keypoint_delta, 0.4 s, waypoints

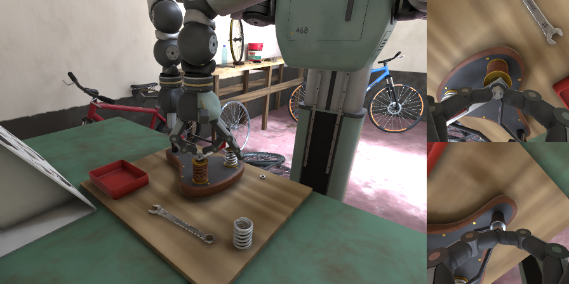R -115 273 667, 0 100 0, -8 0 100, 0, tips 0 -9 129, 23 102 130, 0 6 131, -23 103 129. L -31 248 506, 0 100 1, -100 0 -9, 10, tips 0 15 129, 23 -90 139, 0 -13 131, -23 -88 140. Base. Camera 368, 0 40 92, 100 0 0

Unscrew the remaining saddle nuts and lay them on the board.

R500500500t500505497i500492506m500489494r500491507 L500500500486500499513500502t500505500i500490493m500493500r500489492 B500500500
